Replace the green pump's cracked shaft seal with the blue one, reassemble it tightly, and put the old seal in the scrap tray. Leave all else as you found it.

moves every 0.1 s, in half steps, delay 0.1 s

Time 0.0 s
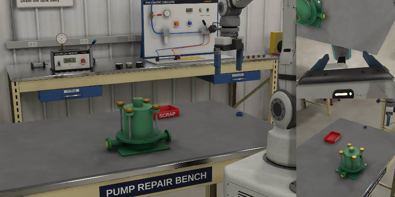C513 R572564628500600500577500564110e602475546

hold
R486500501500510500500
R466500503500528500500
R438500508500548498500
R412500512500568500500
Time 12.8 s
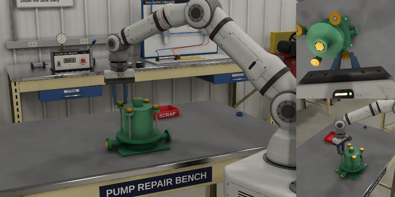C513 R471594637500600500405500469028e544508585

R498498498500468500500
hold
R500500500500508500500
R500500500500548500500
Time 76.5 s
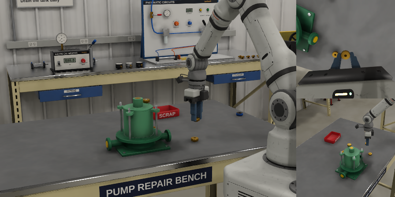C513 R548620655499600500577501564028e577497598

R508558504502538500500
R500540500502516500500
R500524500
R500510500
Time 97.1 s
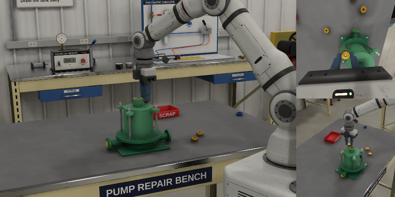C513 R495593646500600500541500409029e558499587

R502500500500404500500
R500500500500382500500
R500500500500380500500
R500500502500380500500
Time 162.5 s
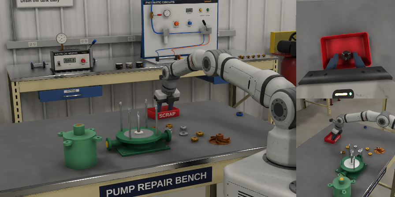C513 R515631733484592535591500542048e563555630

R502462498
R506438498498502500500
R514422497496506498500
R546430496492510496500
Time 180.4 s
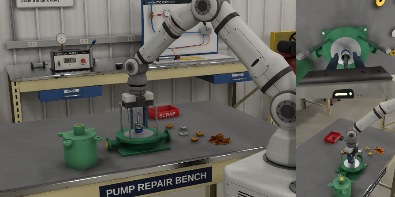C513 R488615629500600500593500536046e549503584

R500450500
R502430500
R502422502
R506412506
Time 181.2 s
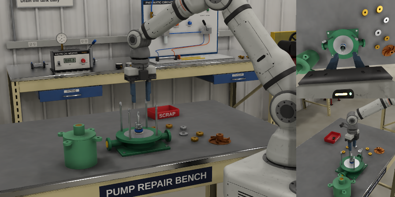C513 R494589633500600500593500536046e559493579

R605534568500500498506
R599558562
R590574558
R582588553
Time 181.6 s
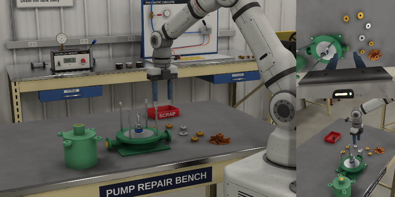C513 R515594647500600500593500536052e568492585

R574596547
R562600540
R547598530
R527580517
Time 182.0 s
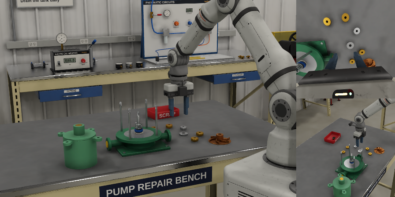C513 R531617658500600500593500536052e569501599

R510558506
R502530500
hold
hold
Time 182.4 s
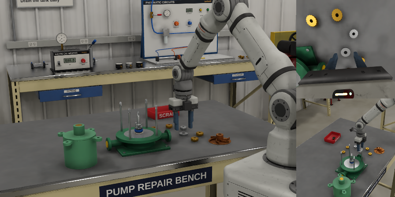C513 R533627660501600500593500536052e568505603

hold
hold
R500512502
R500526502
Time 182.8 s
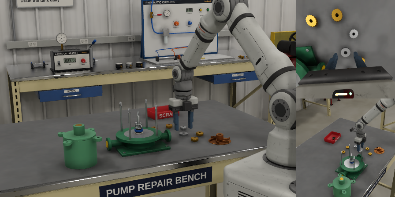C513 R533628660501600500593499536052e568505603

R500532502
R500528500
R500516500
hold
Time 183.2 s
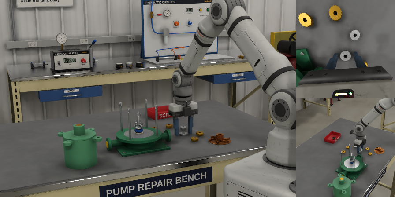C513 R533633660501600500593499536052e567508605

hold
R500500500500500500472
hold
hold
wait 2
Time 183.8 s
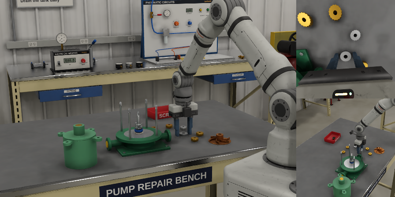C513 R533634660500600500593500536041e566508606

hold
hold
hold
R500476500
R498450498
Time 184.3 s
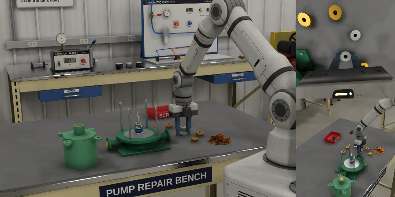C513 R533634660500600500593500536035e566508606

R490420492
R479402485
R467390479
R457390472
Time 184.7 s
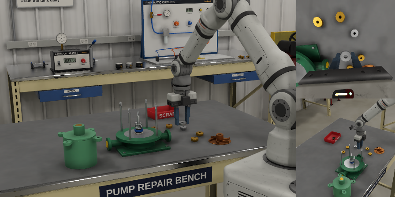C513 R531619659500600500593500536035e569501599

R447396464
R434406457
R420422449
R410442442
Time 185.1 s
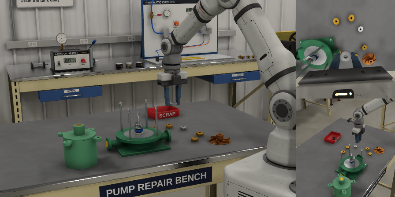C513 R518595650501600500593499536035e568492585

R403464436
R399482434
R403500436
R414514443
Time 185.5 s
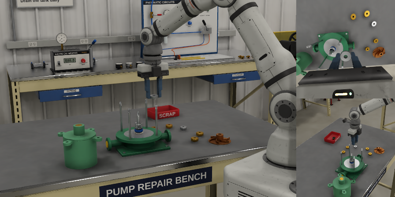C513 R501588638501600500593499536035e563492580

R444534462
R475550483
R496550496
R500540500500500502500
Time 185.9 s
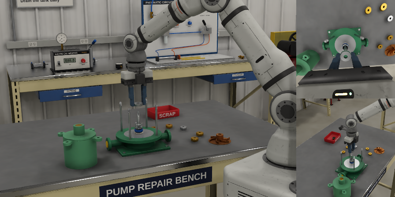C513 R488595629501600500593499536035e555496579

R500534500
R502534500
R502540500
R500544500
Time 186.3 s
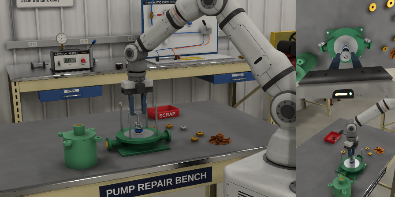C513 R488603629500600500593500536035e553498581

R500536500
R500522500
hold
R500502500
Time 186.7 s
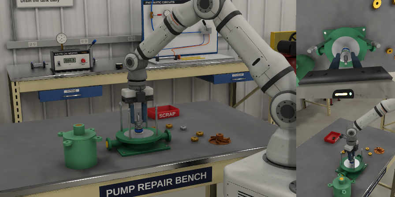C513 R488610629500600500593500536035e550501583

R500502500
hold
R500502500500500500517
hold
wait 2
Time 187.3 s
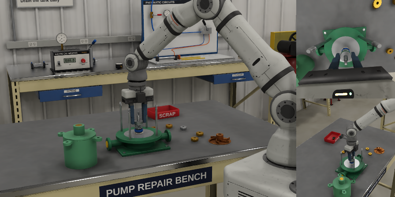C513 R488611629500600500593500536041e550501583

hold
hold
R500496500
R502478500
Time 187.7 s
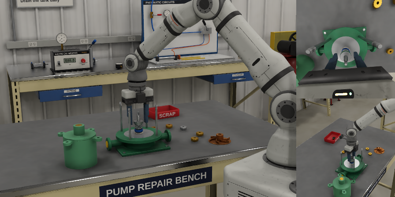C513 R488611629500600500593500536052e550501583

R502454500
R500436500
R504430500
R534442503
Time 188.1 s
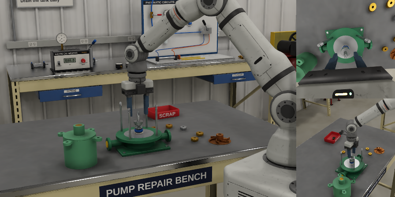C513 R488601629500600500593500536052e553498581

R570458507
R600484510
R615508511500500500492
R619524511
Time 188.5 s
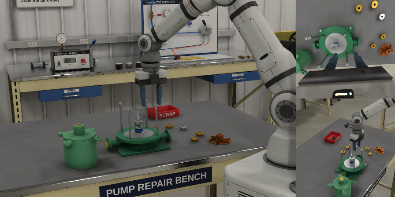C513 R504594631500600500593500536052e563491577

R619528511
R619532511
R619536511
R617538511
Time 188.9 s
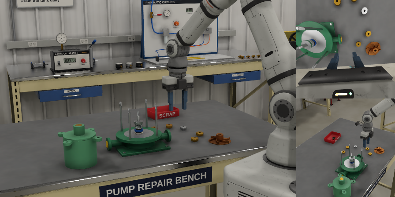C513 R529601634499600500593501536044e575486577

R617538511500500498500
R617540511
R613544511
R596554510
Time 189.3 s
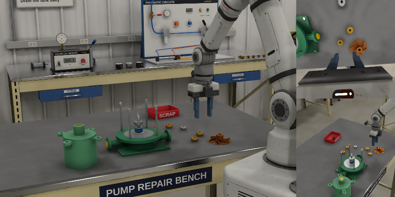C513 R554609637500600500593500536044e583484579

R576564507
R544562504
R518548501
R504526500
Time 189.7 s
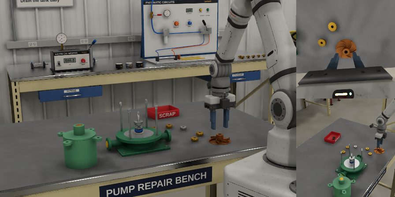C513 R567622639500600500593500536044e587487587

hold
hold
hold
hold
R498514502
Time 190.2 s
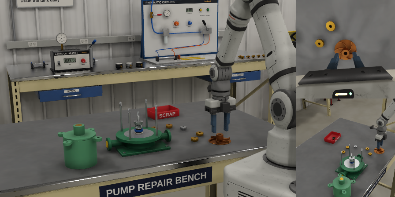C513 R567624639500600500593500536044e586489589

R498526502
R500532502
R500528500
R500516498
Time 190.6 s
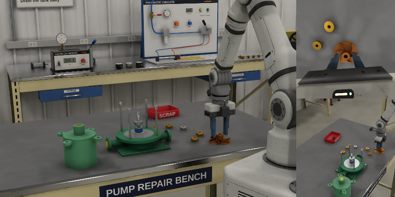C513 R567629639500600500593500536044e585491593

hold
R500500500
R502500500500500500472
hold
hold
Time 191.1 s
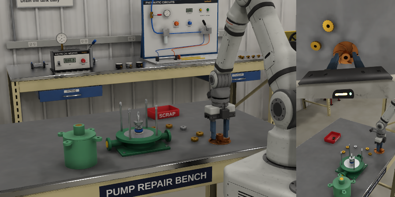C513 R567630639500600500593500536044e584492594

hold
hold
hold
hold
hold
